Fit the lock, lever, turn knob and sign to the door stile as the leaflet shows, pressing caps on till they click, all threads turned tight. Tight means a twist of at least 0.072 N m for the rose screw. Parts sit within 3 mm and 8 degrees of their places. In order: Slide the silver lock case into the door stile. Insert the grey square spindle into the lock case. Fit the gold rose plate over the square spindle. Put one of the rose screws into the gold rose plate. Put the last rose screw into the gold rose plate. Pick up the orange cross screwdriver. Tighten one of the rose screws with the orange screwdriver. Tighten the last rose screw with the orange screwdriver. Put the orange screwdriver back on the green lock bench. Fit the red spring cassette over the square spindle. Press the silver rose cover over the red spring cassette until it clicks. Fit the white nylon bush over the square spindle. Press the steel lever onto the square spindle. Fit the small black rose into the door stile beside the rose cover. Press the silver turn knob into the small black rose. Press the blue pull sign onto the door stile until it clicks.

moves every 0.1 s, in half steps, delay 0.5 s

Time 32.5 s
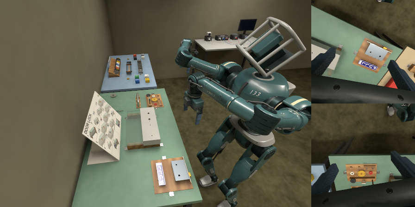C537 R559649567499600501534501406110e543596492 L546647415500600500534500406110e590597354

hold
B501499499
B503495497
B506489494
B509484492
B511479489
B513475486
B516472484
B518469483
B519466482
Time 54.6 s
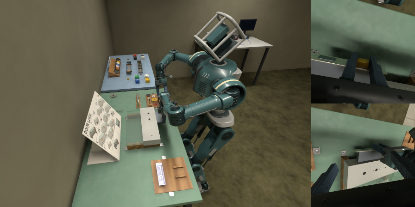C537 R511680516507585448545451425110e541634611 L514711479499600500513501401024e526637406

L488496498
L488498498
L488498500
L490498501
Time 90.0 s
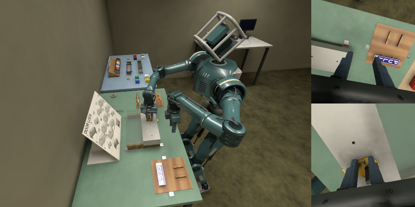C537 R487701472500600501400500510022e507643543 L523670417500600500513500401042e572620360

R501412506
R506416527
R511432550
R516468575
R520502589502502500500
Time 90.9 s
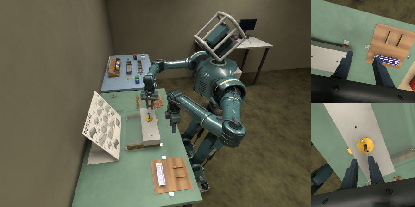C537 R489677479500600500400500510022e505632549 L523670417500600500513500401042e572620360

R522534592
R522532592
R522532592
R522534592
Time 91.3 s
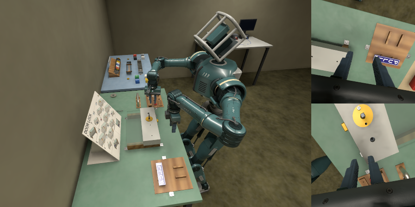C537 R494682499500600501401500510022e509635569 L523670417500600500513500401042e572620360

R522534592500502498500
R522532592
R522532590
R523536588
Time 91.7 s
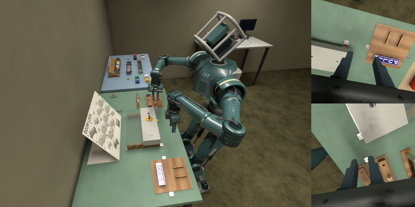C537 R499689520499600500401499511022e519638588 L523670417500600500513500401042e572620360

R520538577
R516538563500502500500
R509538536
R502534512
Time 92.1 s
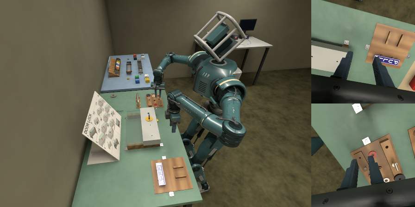C537 R504697540500600500401500512022e534638605 L523670417500600500513500401042e572620360

R498520502
hold
hold
hold
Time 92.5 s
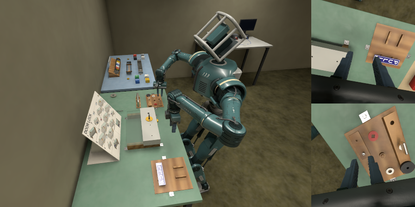C537 R509705555500600500401500513022e549636615 L523670417500600500513500401042e572620360

R500514500
R500528500
R500536500
R498540500
R498534500
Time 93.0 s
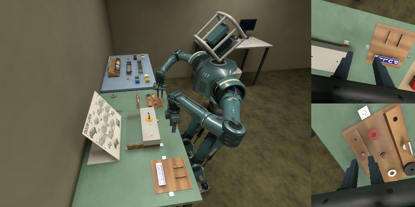C537 R509709556500600500401500513022e549637616 L523670417500600500513500401042e572620360

R500524500
hold
R500502500
R500500500500500500478
